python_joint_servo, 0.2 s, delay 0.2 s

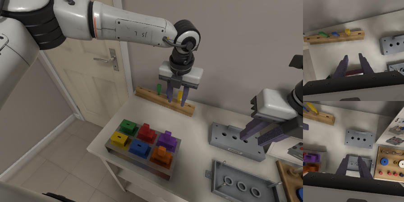R joints 117 51 -102 125 -82 86 -102, 404 -199 188, 20 -2 -98, -11 -99 0, 34. L joints 112 14 -111 84 -76 72 -124, 532 29 155, 19 -4 -98, -18 -98 0, 42. Torso joints 388. Base. Camera 149 23 502, 70 21 -69, 28 -96 0
right.servo_j([2.049, 0.896, -1.787, 2.175, -1.435, 1.498, -1.775])
right.gripper.move(0.034)
left.servo_j([1.958, 0.238, -1.929, 1.462, -1.324, 1.253, -2.165])
left.gripper.move(0.042)
torso.move(0.388)
base.move(0.000, 0.000, 0.000)

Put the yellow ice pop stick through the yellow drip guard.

right.servo_j([2.049, 0.896, -1.787, 2.174, -1.434, 1.498, -1.776])
left.servo_j([1.797, 0.024, -1.897, 0.857, -1.291, 1.330, -2.557])
